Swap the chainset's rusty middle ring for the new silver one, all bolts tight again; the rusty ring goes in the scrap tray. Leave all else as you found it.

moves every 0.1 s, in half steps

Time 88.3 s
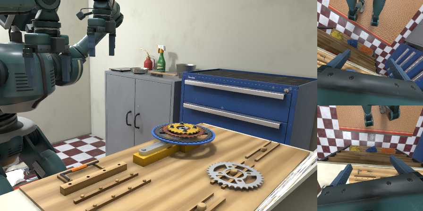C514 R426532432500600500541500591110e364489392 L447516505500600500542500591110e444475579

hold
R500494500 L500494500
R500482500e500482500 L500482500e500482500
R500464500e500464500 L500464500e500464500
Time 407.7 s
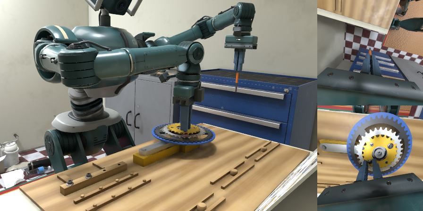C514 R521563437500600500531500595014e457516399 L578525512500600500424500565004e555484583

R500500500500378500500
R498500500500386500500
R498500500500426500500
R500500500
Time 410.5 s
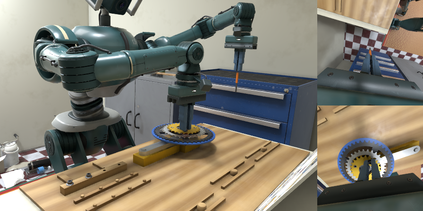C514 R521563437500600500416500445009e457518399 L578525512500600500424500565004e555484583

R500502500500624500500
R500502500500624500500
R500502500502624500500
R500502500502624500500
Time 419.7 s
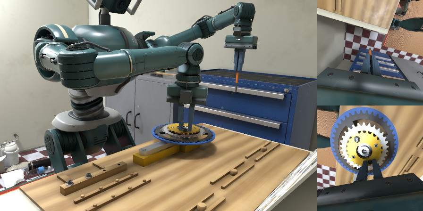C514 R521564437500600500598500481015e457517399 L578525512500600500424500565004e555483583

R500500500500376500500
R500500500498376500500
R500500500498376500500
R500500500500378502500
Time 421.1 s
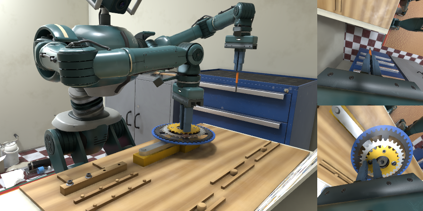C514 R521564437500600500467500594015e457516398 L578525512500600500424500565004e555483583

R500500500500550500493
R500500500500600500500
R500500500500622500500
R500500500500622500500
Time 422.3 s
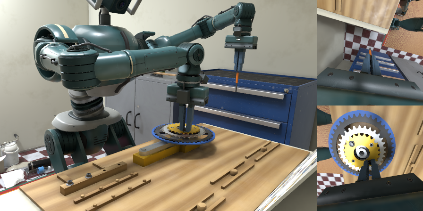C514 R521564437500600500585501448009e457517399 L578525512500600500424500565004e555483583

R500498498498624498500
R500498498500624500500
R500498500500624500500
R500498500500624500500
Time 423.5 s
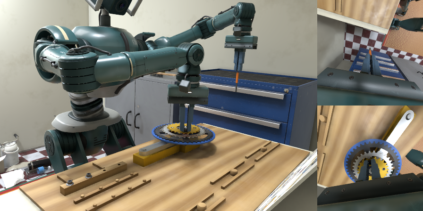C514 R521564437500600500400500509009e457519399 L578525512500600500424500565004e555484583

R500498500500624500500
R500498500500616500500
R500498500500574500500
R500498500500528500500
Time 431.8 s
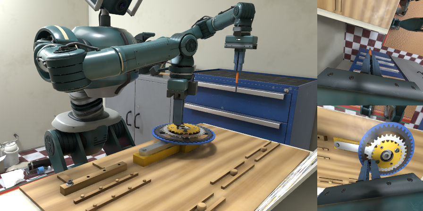C514 R516558433499600500531500595007e455517397 L578525512500600500424500565004e555484583

R579502573500392498500
R561504557500416498500
R532508528500458500500
R508508504
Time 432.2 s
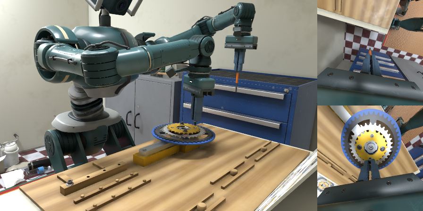C514 R530559446499600500465500594007e468516407 L578525512500600500424500565004e555484583

R500504498500500498500
hold
R498500500500500500500
hold
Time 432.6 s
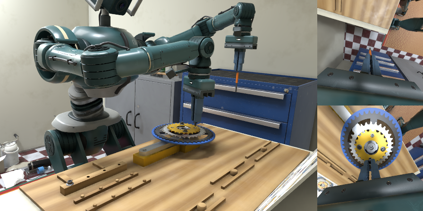C514 R530559446500600500464500593007e467517406 L578525512500600500424500565004e555484583

hold
hold
R498504500
R496510500
R498512500
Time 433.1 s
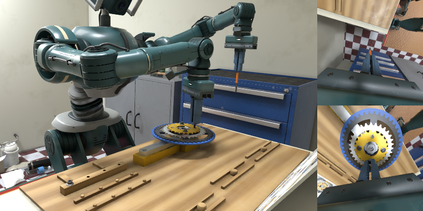C514 R529561446500600500464500593007e467517406 L578525512500600500424500565004e555484583

R500508502
R502504502
R504504502
R504504502
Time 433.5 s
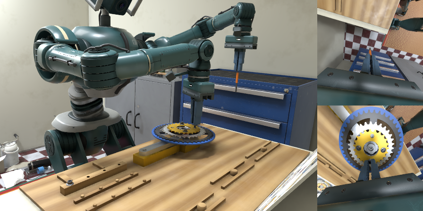C514 R530561446500600500465500593007e467518406 L578525512500600500424500565004e555484583

hold
hold
R498500500
hold
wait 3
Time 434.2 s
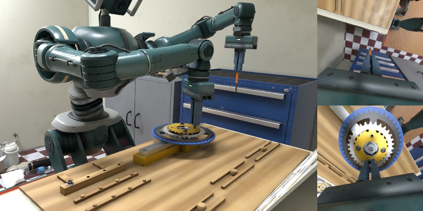C514 R530562446500600500464500593007e467518406 L578525512500600500424500565004e555484583

R500504500
R500508500
R500510500
R500508500
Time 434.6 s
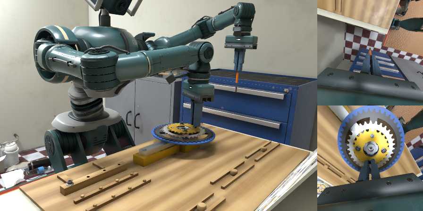C514 R530563446500600500465500593007e467518406 L578525512500600500424500565004e555484583

hold
R500500500
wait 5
R500500500500508500507
R500500500500550500500
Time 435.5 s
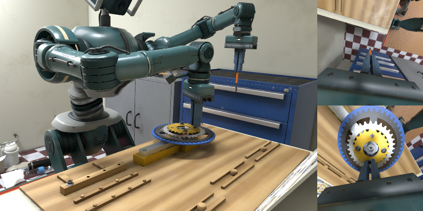C514 R530563446500600500466500594008e467518406 L578525512500600500424500565004e555484583

R500502500500594500500
R500502500500618500500
R500502500500622500500
R500502500500622500500
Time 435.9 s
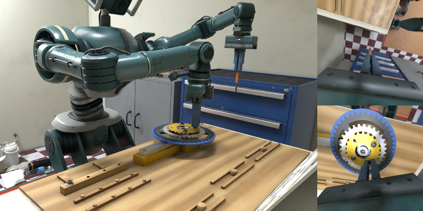C514 R530563446500600500541500591008e467519406 L578525512500600500424500565004e555484583

R500502500500624498500
R500502500500624498500
R500502500502624498500e498516500
R500502500502624500500e498496498
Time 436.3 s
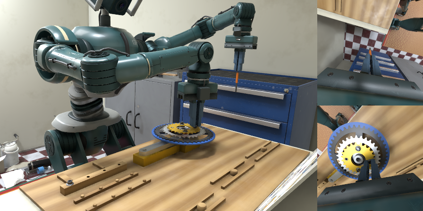C514 R530563446500600500597500525008e467520406 L578525512500600500424500565004e555484583

R500502500502624500500
R500502500500624500500
R500502500500624498500
R500502500500624498500
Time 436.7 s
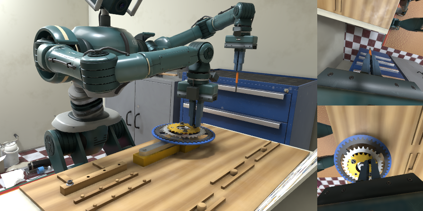C514 R529563446500600500586500449008e467520406 L578525512500600500424500565004e555484583

R500502500500624500500
R500502500500624500500
R500502500500624500500
R500502500500624500500
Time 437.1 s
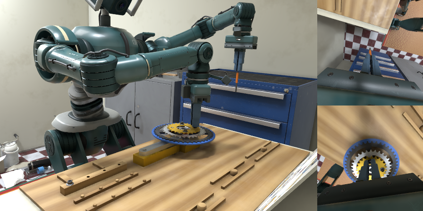C514 R529563446500600500504500400008e467521406 L578525512500600500424500565004e555484583

R500502500500624500500
R500502500500624500500e502488500
R500502498500624500500e498478496
R500502498500624500500
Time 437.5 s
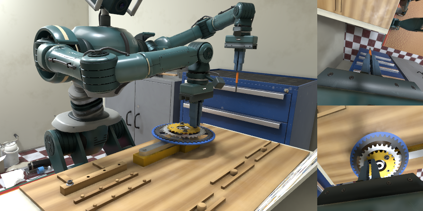C514 R529563446500600500424500435008e467519406 L578525512500600500424500565004e555484583

R500500498500624500500
R500500498500622500500
R500500500500624500500
R500500500500624500500
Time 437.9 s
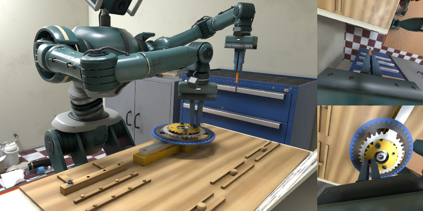C514 R530563446500600500402500518008e467519406 L578525512500600500424500565004e555484583

R500500500500616500500
R500500500500574500500
hold
hold
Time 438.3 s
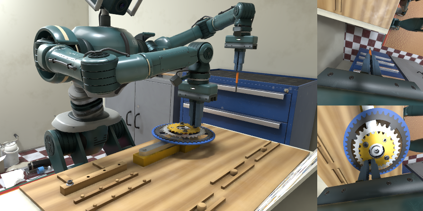C514 R530563446500600500426500567008e467520406 L578525512500600500424500565004e555484583

hold
R498500500500494500510
R498500500500482502506
R500500498500442502500
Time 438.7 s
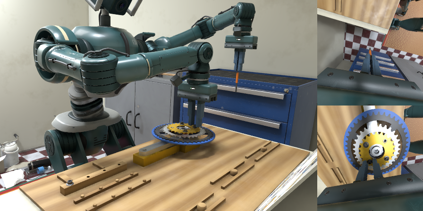C514 R529563446500600500422500563018e467520406 L578525512500600500424500565004e555484583

R500500498500402500500
R500500500500382500500
R500500500500378500500
R500500500500378500500
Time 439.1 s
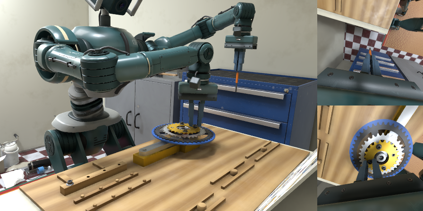C514 R530563446500600500400500501014e467519406 L578525512500600500424500565004e555484583

R500500498500378500500
R500500500500378500500
R500500500500376500500
R500500500500378500500
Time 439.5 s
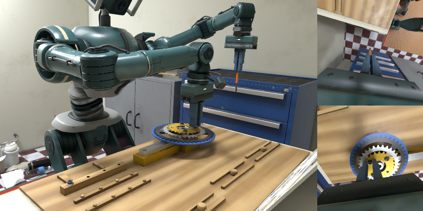C514 R530563446500600500444500417014e467518406 L578525512500600500424500565004e555484583

R500500500500378500500
R500500500500376500500
R500500500500376500500
R500500500500378500500
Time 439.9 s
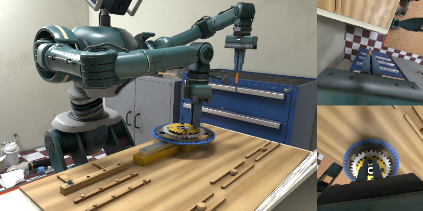C514 R530563446500600500529500404014e467517406 L578525512500600500424500565004e555484583

R500500500500378500500
R500500500500378500500
R500500500500378500500
R500500500500376500500
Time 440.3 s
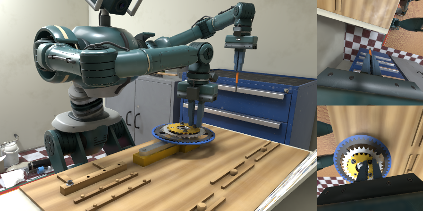C514 R530563446500600500592500462014e467516406 L578525512500600500424500565004e555484583

R500500500500378500500
R500500500500378500500
R500500500500376500500
R500500500500376500500
